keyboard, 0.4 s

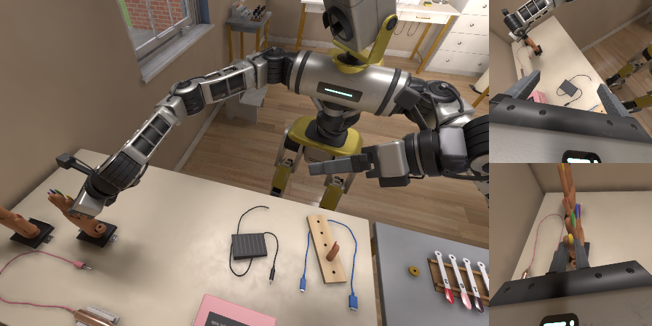R -417 486 291, -78 63 -3, -5 -2 100, 15. L 167 310 277, -68 62 39, 71 44 55, 110. Base. Camera 1471, 1 74 67, 100 -1 0

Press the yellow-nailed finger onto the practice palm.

R> w1 z10
